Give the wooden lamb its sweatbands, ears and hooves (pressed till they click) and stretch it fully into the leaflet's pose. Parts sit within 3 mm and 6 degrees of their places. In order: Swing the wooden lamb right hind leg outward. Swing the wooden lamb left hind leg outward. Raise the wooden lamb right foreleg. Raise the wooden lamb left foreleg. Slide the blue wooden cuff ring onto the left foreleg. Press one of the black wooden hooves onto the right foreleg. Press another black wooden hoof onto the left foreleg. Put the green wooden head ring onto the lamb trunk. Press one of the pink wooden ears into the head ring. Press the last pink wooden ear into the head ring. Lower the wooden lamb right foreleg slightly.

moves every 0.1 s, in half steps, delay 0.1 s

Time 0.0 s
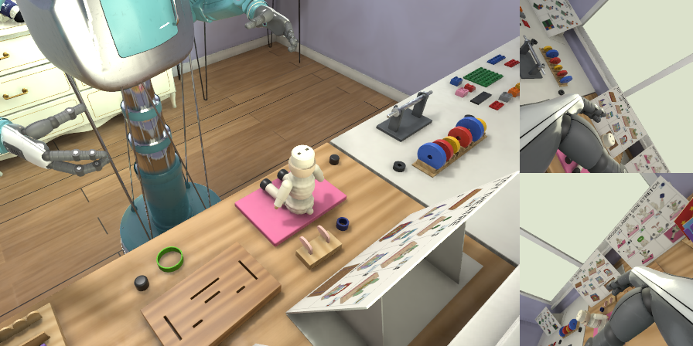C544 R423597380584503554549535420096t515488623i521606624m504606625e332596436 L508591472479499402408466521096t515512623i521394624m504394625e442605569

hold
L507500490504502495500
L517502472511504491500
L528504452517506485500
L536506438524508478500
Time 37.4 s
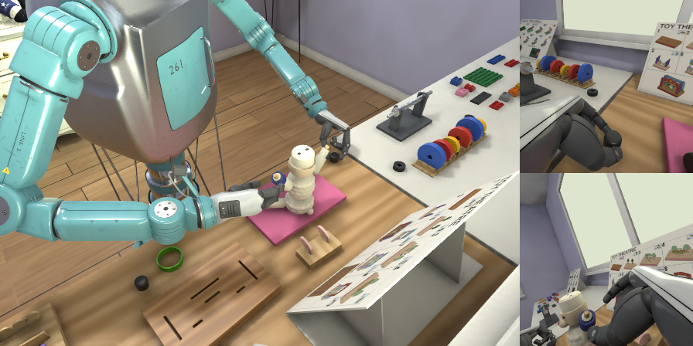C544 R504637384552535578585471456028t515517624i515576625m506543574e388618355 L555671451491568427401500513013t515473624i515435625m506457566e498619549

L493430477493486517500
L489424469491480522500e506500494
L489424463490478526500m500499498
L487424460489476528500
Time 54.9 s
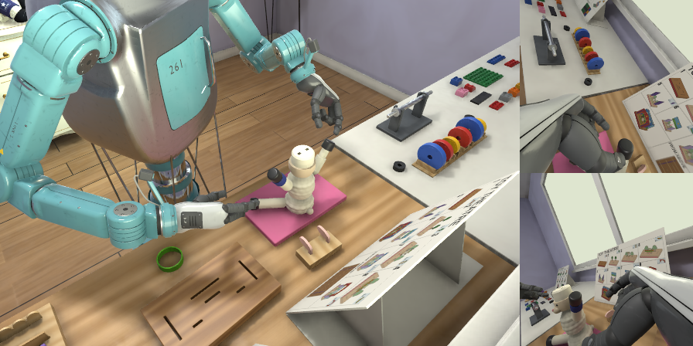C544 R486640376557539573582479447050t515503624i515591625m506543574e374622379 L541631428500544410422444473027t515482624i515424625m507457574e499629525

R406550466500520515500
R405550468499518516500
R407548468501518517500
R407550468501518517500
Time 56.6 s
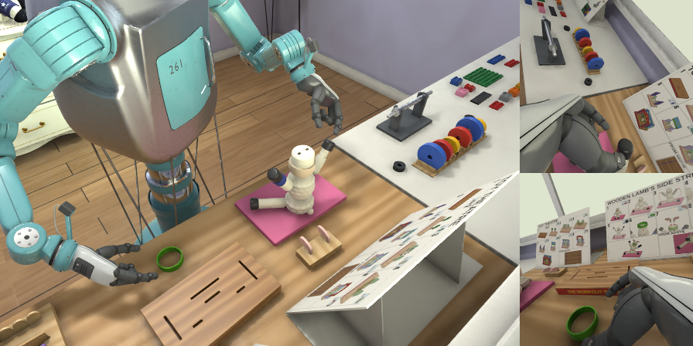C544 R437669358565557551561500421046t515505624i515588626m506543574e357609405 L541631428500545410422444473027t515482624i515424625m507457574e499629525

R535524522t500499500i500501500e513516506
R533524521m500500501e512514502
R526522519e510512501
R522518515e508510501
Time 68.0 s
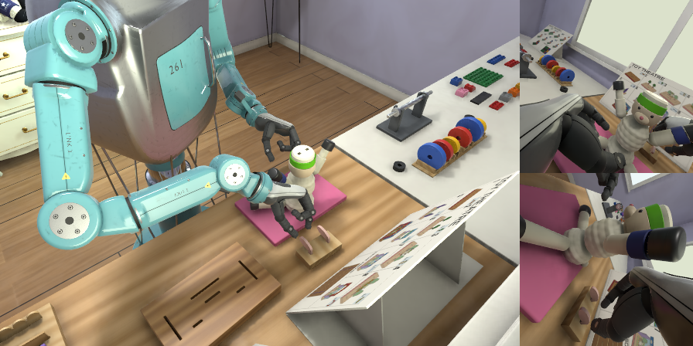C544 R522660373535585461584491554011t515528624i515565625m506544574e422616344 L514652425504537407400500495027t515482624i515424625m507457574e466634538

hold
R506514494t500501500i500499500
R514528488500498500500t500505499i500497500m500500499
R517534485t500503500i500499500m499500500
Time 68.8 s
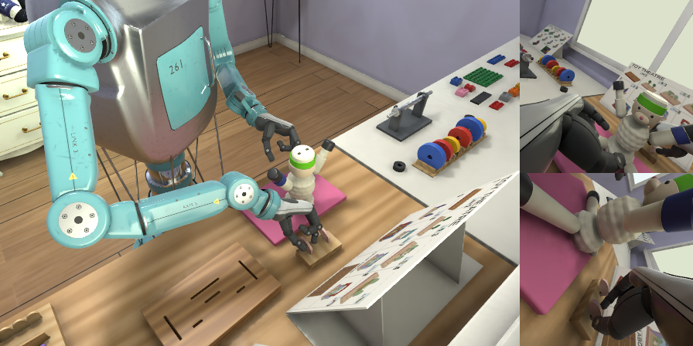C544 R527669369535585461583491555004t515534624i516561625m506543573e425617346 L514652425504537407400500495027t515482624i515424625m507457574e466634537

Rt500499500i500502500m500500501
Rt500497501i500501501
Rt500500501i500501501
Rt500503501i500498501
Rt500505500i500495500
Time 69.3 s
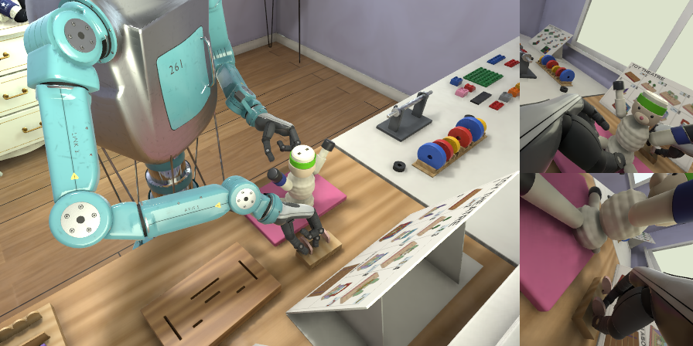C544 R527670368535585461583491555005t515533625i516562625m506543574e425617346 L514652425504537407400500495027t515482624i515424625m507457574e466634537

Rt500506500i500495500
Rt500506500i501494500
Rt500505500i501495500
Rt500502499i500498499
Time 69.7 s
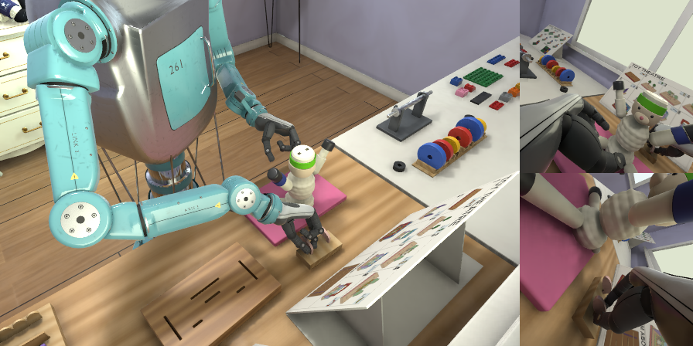C544 R527670368535585461583491555000t515539625i516557626m506543574e425617346 L514652425504537407400500495027t515482624i515424625m507457574e466634537

Rt501507498i501494498m500500499
Rt501511496i501490496m500500497
Rt501513495i502488495
Rm500500497
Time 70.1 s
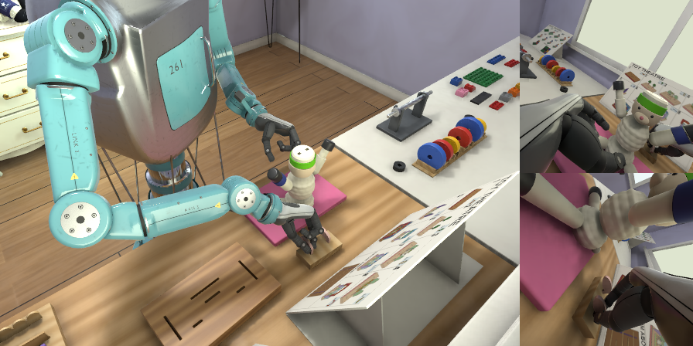C544 R527670368535585461583491555000t515540625i516556626m506544573e425617346 L514652425504537407400500495027t515482624i515424625m507457574e466634537

Rt501513496i502488496m500500497
R500498500m500500497
R500488500m500500497
R500476500
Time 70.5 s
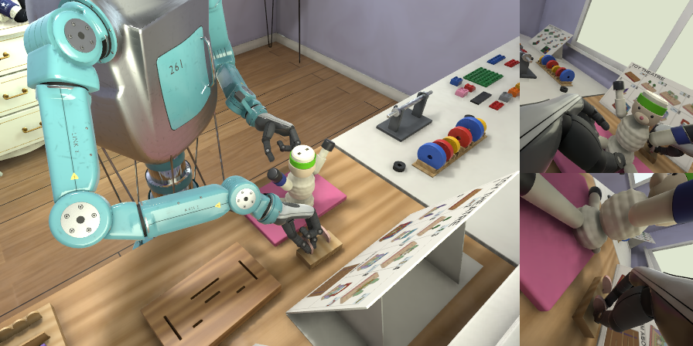C544 R527670368535585461583491555000t515540625i516556626m506544569e425617346 L514652425504537407400500495027t515482624i515424625m507457574e466634537

R500466500m500500497
R500464500500498500500
R498458506500488500500
R496452511499476502500m500500497
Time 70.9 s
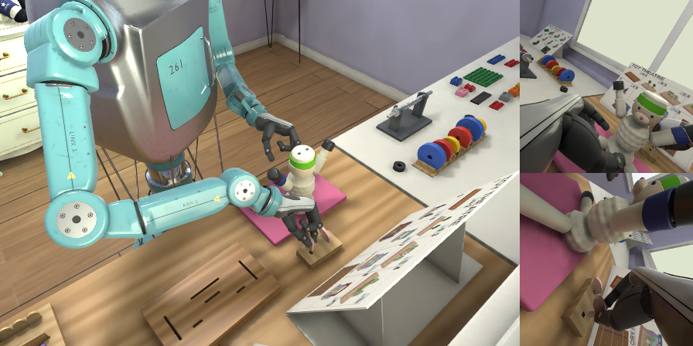C544 R527662369536585462582491557000t515540625i516556626m506544566e426613343 L514652425504537407400500495027t515482624i515424625m507457574e466634537

R496450513501468503500
R496452513501464503500
R496452513502462501500m500501499
R496452513502462501500
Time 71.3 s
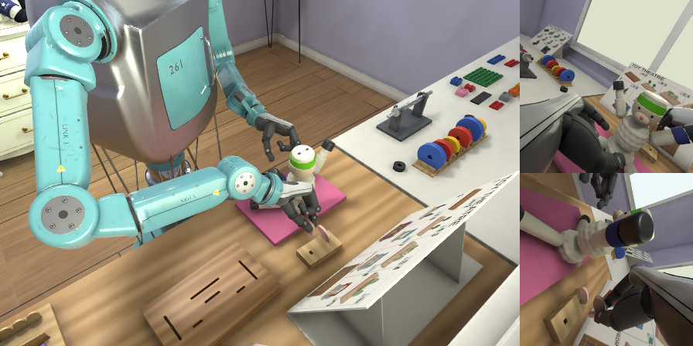C544 R526652372543586471566492574000t515540625i516556626m506544563e427602335 L514652425504537407400500495027t515482624i515424625m507457574e466634537

R495452515502464501500
R495452515501464503500
R498452514501462503500
R498452514501462503500
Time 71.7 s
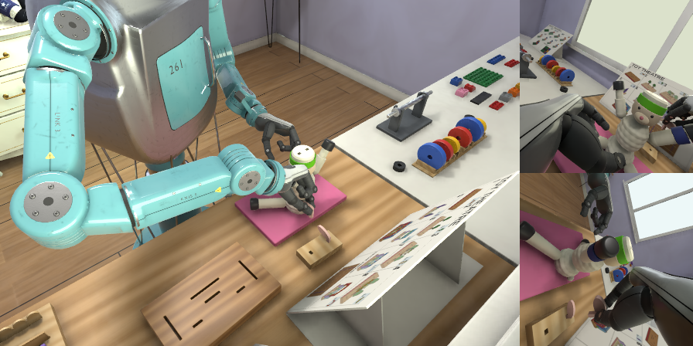C544 R526641376548586484544492589000t515540625i516556626m506545563e430592330 L514652425504537407400500495027t515482624i515424625m507457574e466634537

R498452514501464503500
R497452516501464503500
R497452516501462503500
R497452516501462503500
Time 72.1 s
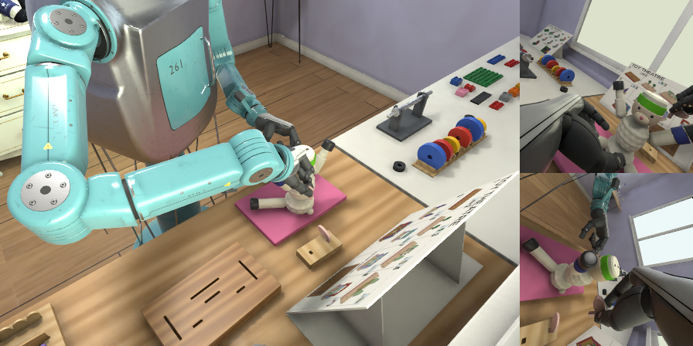C544 R525631379550587498518492598000t515540625i516556626m506545563e434589330 L514652425504537407400500495027t515482624i515424625m507457574e466634537

R497452516500462500500
R496456518499464502500
R498460520499464502500e539486508
R496468526501464503500e541486511
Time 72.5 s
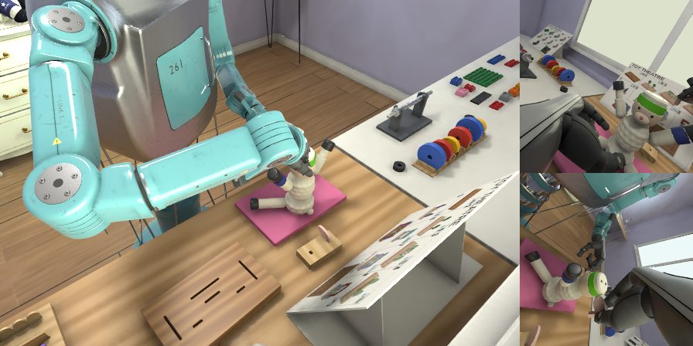C544 R524621384547587512491492599000t515540625i516556626m506545563e442586331 L514652425504537407400500495027t515482624i515424625m507457574e466634537

R494478532501462503500
R494484538499462502500
R493492542499464502500
R492498546499464502500
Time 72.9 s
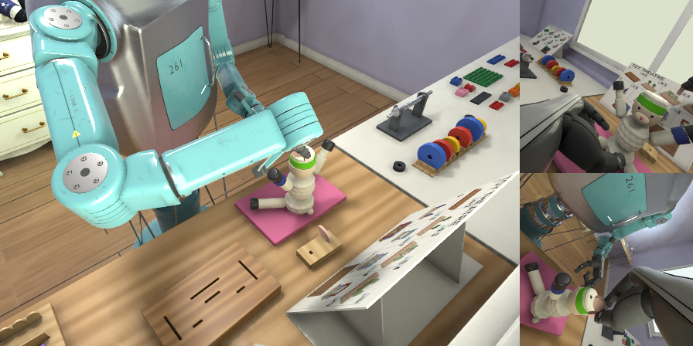C544 R523617391541588525463491593000t515540625i516556626m506545563e451586335 L514652425504537407400500495027t515482624i515424625m507457574e466634537

R492502544499466502500
R494506538497470501500
R497516524498482499500
R498526512500494500500
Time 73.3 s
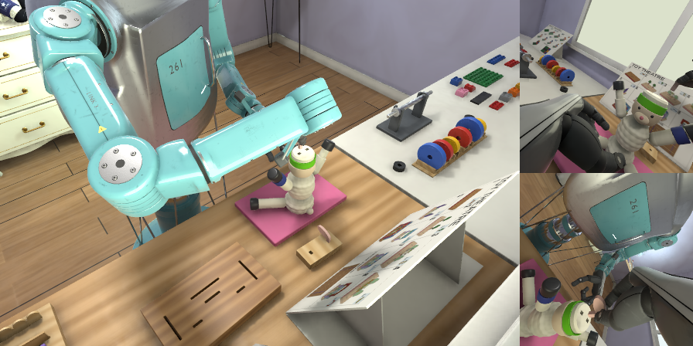C544 R521617400533588533443491582000t515540625i516556626m506545563e458587340 L514652425504537407400500495027t515482624i515424625m507457574e466634537

R499520504
Rt502512495
R500500500500500500500
R500500500
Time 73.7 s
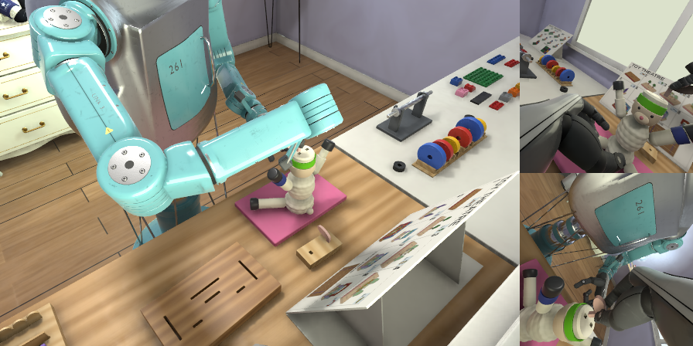C544 R521621401533588533442491581000t515540625i516556626m506545563e458588340 L514652425504537407400500495027t515482624i515424625m507457574e466634537

R500500500500498500500
R503504499499494497500
R504508499497490497500
R503510499498492499500
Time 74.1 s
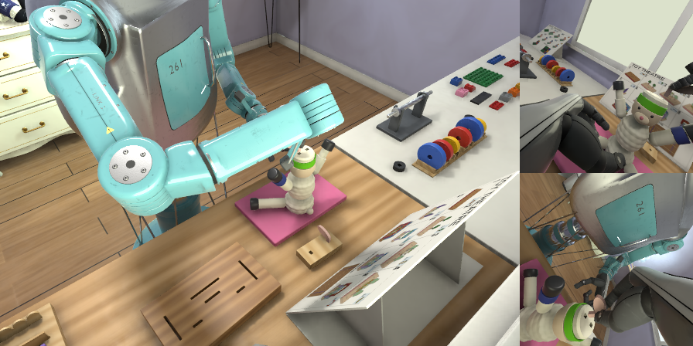C544 R521621401533588534439492579000t515540624i516556626m506545563e459588341 L514652425504537407400500495027t515482624i515424625m507457574e466634537

R502508501498496499500
R500510500
R500510500
hold
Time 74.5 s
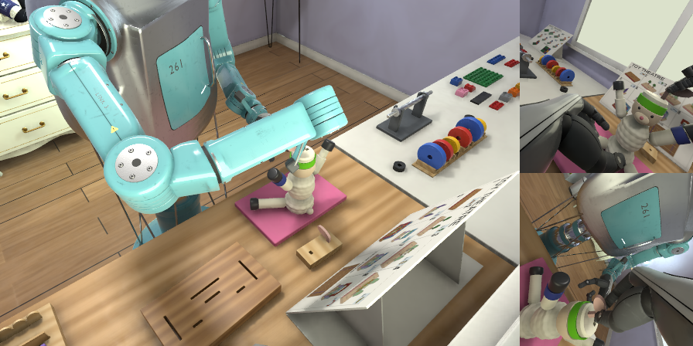C544 R521623401532588534437494577000t515540624i516556626m506545563e460589342 L514652425504537407400500495027t515482624i515424625m507457574e466634537

hold
hold
R501500498
R501494498
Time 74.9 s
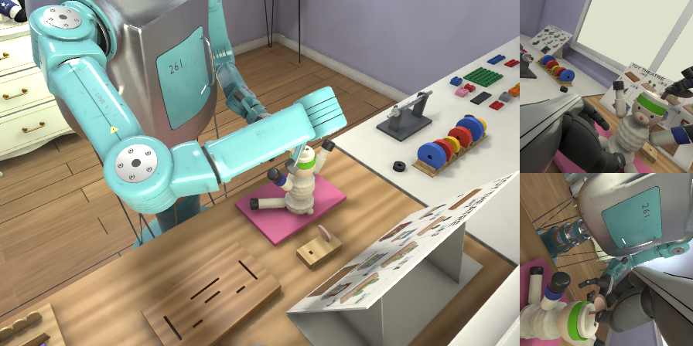C544 R521623401532588534437494577000t515541624i516556626m506545563e460589342 L514652425504537407400500495027t515482624i515424625m507457574e466634537

R500490500
R500486500
hold
hold
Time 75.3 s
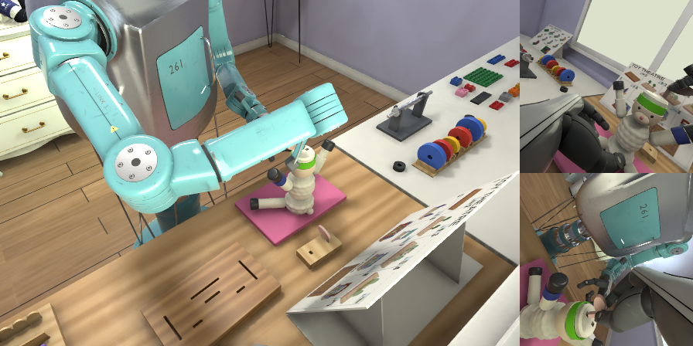C544 R521621401532588533437494577000t515541624i516556626m506545563e460588341 L514652425504537407400500495027t515482624i515424625m507457574e466634537

hold
R501502498506496502500
R501506496511492504500
R501508498510494503500
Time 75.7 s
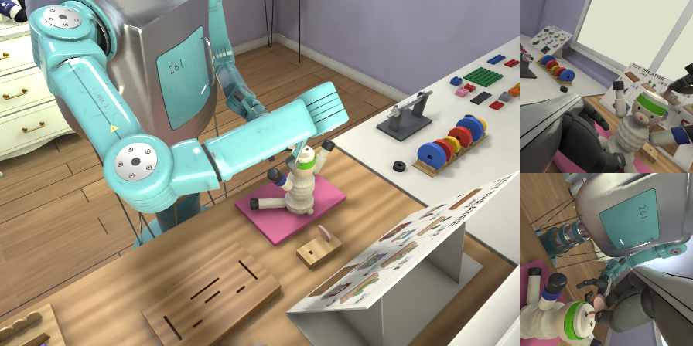C544 R521621401531588537436491576000t515541624i516556626m506545563e460589342 L514652425504537407400500495027t515482624i515424625m507457574e466634537

R501510498506498502500e502500501
R501510498t503511496i502487495
R501510498
hold
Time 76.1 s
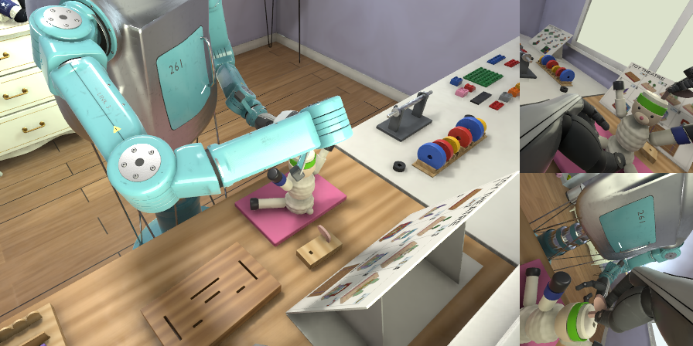C544 R521623401529587541434487574000t515541624i516556626m506545563e460589342 L514652425504537407400500495027t515482624i515424625m507457574e466634537

hold
R500500500
R500494500
R500490500
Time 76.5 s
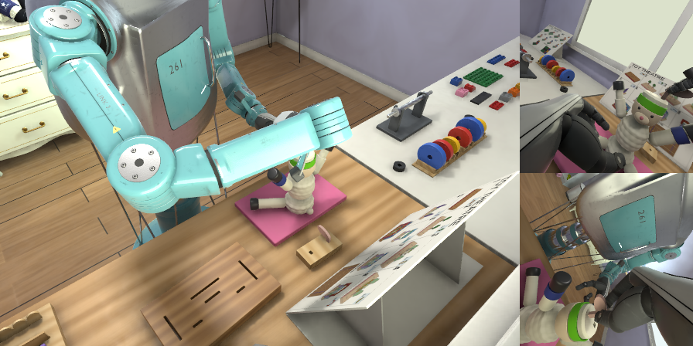C544 R521623401529587541434487574000t516540624i516556626m506545563e460589342 L514652425504537407400500495027t515482624i515424625m507457574e466634537

R500488500
R500492500
R500496500
hold
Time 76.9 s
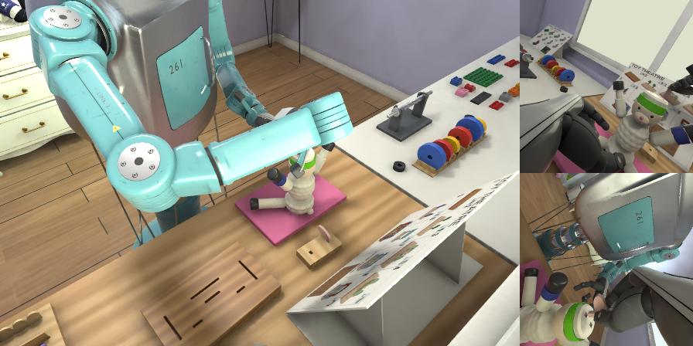C544 R521621401529587540434487574000t516540624i516556626m506545563e461588342 L514652425504537407400500495027t515482624i515424625m507457574e466634537

hold
R499504502494496498500
R501508504491494495500
R501508504493494496500
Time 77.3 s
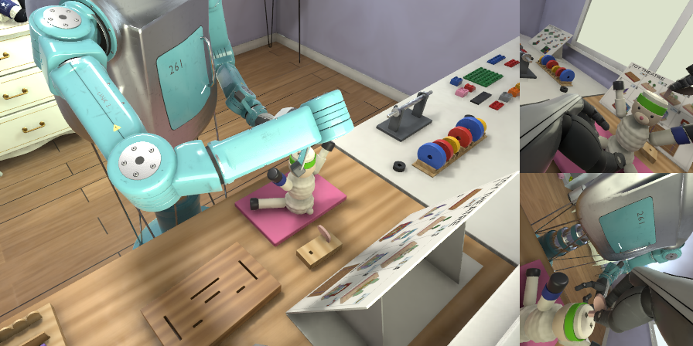C544 R521622401530588538432491573000t516540624i516556626m506545563e461588343 L514652425504537407400500495027t515482624i515424625m507457574e466634537

R501508503
R499510502498500499500
R500510500498500499500
R500506500
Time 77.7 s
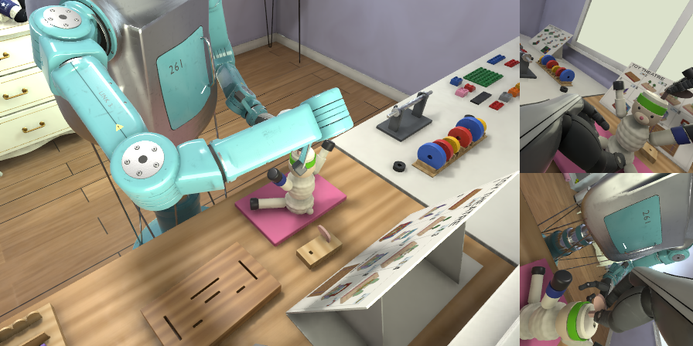C544 R521624401530588537431493572000t516540624i516556626m506545563e462588343 L514652425504537407400500495027t515482624i515424625m507457574e466634537

hold
Rt500512496
hold
hold
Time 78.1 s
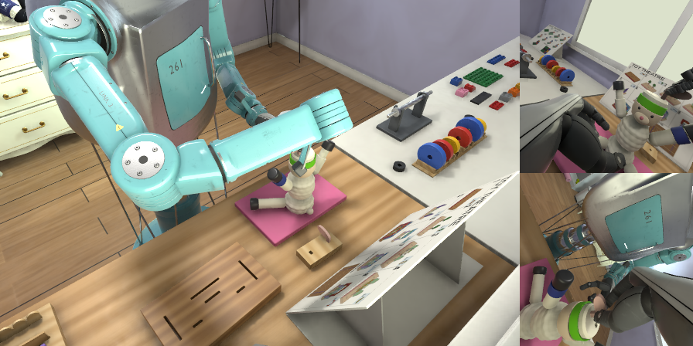C544 R521624401530588537431493572000t516540624i516556626m506545563e462588343 L514652425504537407400500495027t515482624i515424625m507457574e466634537

R500504500
R500508500
R500510500
R500508500
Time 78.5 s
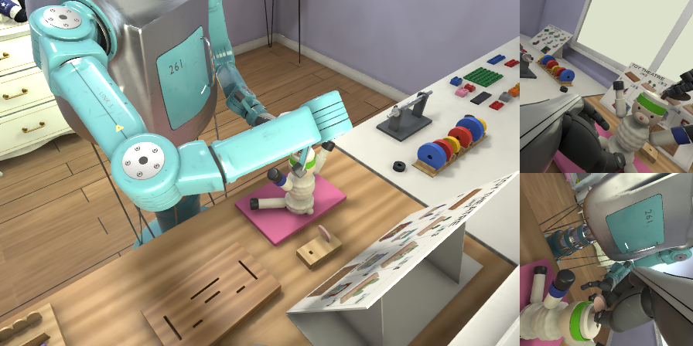C544 R521625401530588537431493572000t516540624i516556626m506545563e461589343 L514652425504537407400500495027t515482624i515424625m507457574e466634537

R500506500
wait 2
Rt501509497i502490496
Rt500503499i500497499
Rt500499500i500501500
Rt500499500i500501500
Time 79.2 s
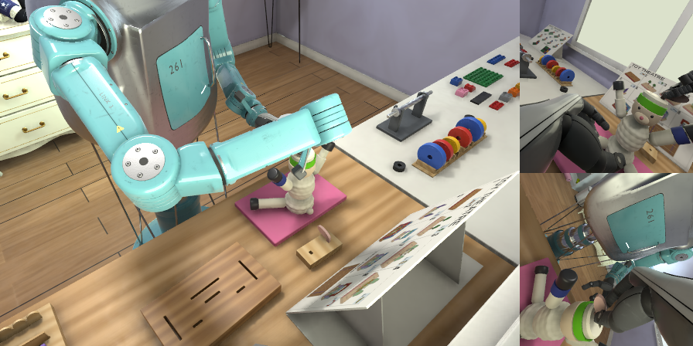C544 R521626401530588537431493572000t515538625i516557626m506545563e461589343 L514652425504537407400500495027t515482624i515424625m507457574e466634537

Rt500498500i500502500
Rt500498500i500502500
Rt500494500i499505500m500500502
Rt500495500i499504500m500501504
Ri500502500m500499506
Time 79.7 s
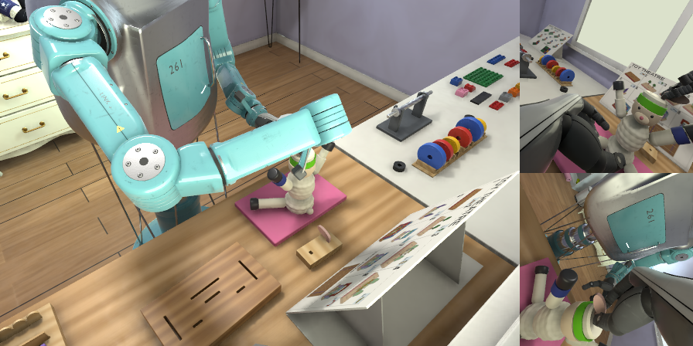C544 R521626401530588537431493572003t515535625i516560626m506545564e461589343 L514652425504537407400500495027t515482624i515424625m507457574e466634537

Rm500499503
Rm500498505
Rm500499505
Rm500500505
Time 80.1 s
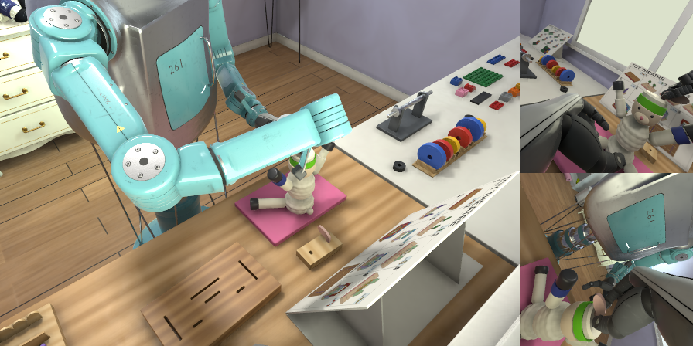C544 R521626401530588537431493572005t515533624i516562626m507543571e461589343 L514652425504537407400500495027t515482624i515424625m507457574e466634537

hold
hold
R494480494t500496500i499504500 L513500511503510499500
R490460486 L528500524503520497500
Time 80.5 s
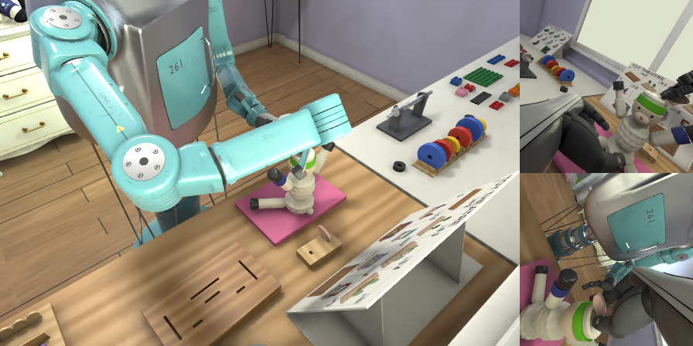C544 R521624401530588537431493572006t515532624i516562626m507544574e461589343 L515652426502538408400500498027t515482624i515424625m507457574e468633539

R491450481500502500500 L542498534505528497500
R493452475499506504500 L548498540507532498500
R507466473495518509500t500499500 L552498540508532496500
R520486471492528512500e501476492 L549498537508534496500
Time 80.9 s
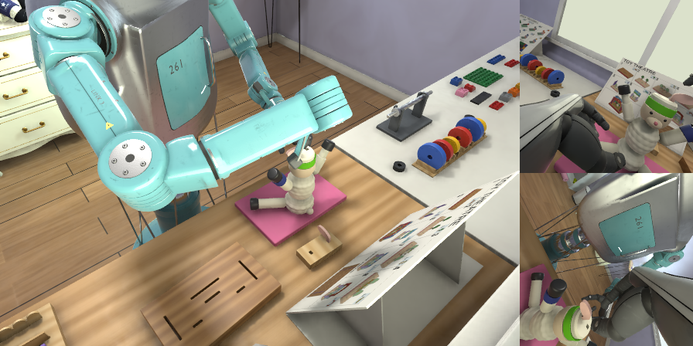C544 R520615396530589533436493577011t515529624i515565626m507544574e459584340 L524652434483542411402502520027t515482624i515424625m507457574e489622550

R526496471491532514500 L546498527507534498500
R529498469491534516500 L545498516507534498500
R528502471491534516500 L543500503506534495500
R527506473491534516500 L542500492508534496500
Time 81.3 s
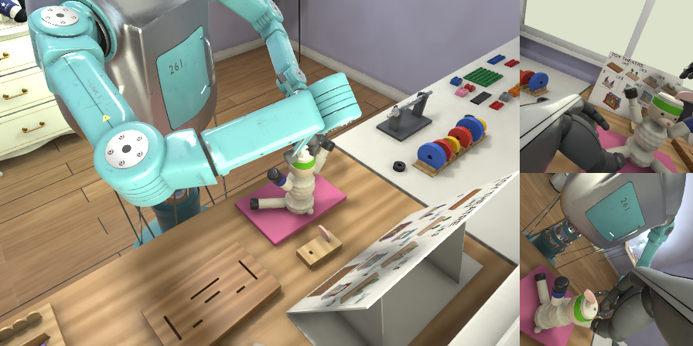C544 R525615389526594522455492589012t515528624i515565626m507544574e460581339 L532652438465546419409503541027t515482624i515424625m507457574e505610553

R524512476491534516500 L536498478508534496500
R522518478493534517500 L536496467508532496500
R519524481495534515500 L532498453508534496500
R517530485497534516500 L530498445508534496500
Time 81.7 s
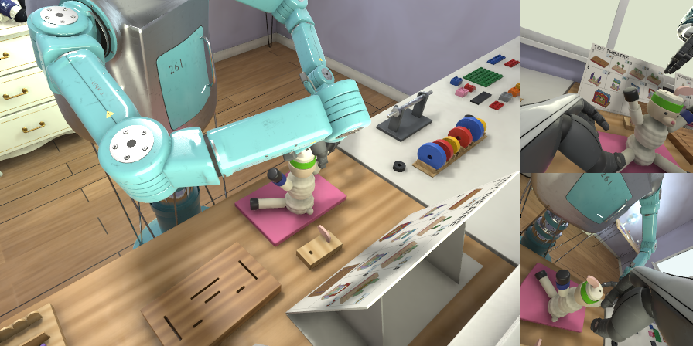C544 R530618384519598510480493598012t515528624i515565626m507544574e462580340 L539652433448551432422503562027t515482624i515424625m507457574e523596543

R515536486499534516500 L528498440508534496500
R512538487499532516500 L528500440508532496500e530482400
R512540487499532516500 L523500448508528496500
R514540490501534517500e503506503 L517500461508522496500
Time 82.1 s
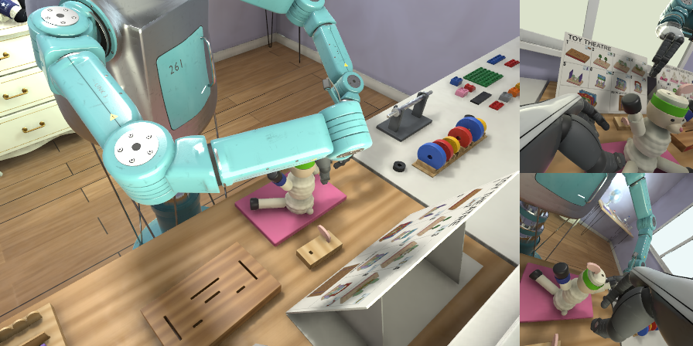C544 R533627380506600506509494599012t515528624i515565626m507544574e462583341 L545652420433556451441501581027t515482624i515424625m507457574e534590517

R514540490503534518500 L509498478
R512540487503534518500
R512542487505534516500 L500500500500500500500
R512542487505534516500
